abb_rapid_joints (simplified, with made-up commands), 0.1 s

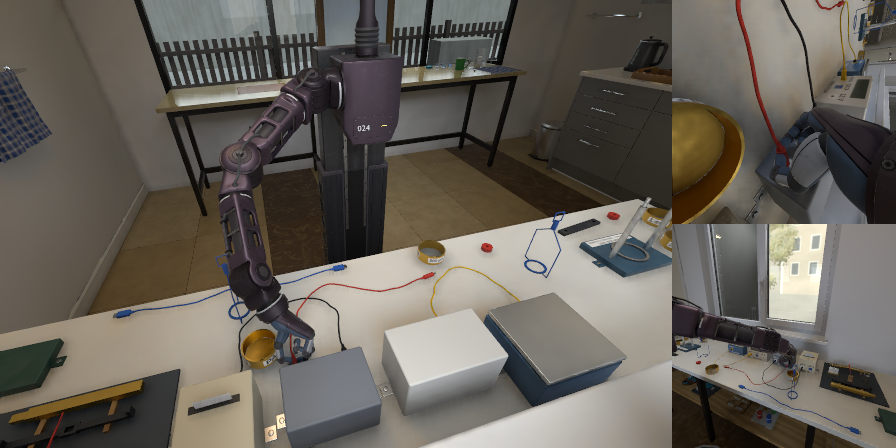R joints 64 47 -95 51 132 -34 -133, 602 -325 35, 61 -21 -76, -2 96 -28, 3, tips 14 26 91, 16 46 92, 6 38 53, -8 36 47, -18 35 43. Torso joints 729. Base. Camera 946 -302 616, -80 17 -58, 23 97 -4
MoveAbsJ [64.2,46.9,-95.3,51.2,132.5,-34.1,-133.5], v10, fine, tool0;
g_MoveTo 3.4;
Set_thumb [14.3,25.9,90.6];
Set_index [16.0,45.5,92.2];
Set_middle [5.8,38.2,52.9];
Set_ring [-8.5,36.3,47.1];
Set_little [-18.3,34.7,42.8];
Set_torso [728.6];
Set_base [0.0,0.0,0.0];

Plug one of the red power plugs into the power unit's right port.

MoveAbsJ [64.2,46.6,-95.1,50.5,132.6,-34.5,-133.7], v30, fine, tool0;
g_MoveTo 0.0;
Set_thumb [16.3,42.8,81.1];
Set_index [19.6,28.5,79.2];
Set_middle [5.8,38.3,52.9];
Set_ring [-8.5,36.4,47.0];
Set_little [-18.0,34.7,42.8];
Set_base [-0.1,0.0,0.0];
